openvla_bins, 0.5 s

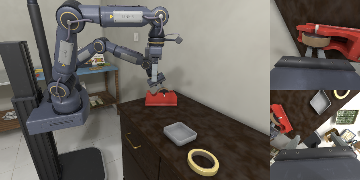R 86 -68 639, 0 93 38, -15 37 -91, 110. L 185 12 980, 49 80 33, -87 45 20, 16. Base. Camera 457, 0 -92 -38

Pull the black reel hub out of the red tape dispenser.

128 128 128 128 128 128 255 128 117 124 128 128 128 1 128 128 128
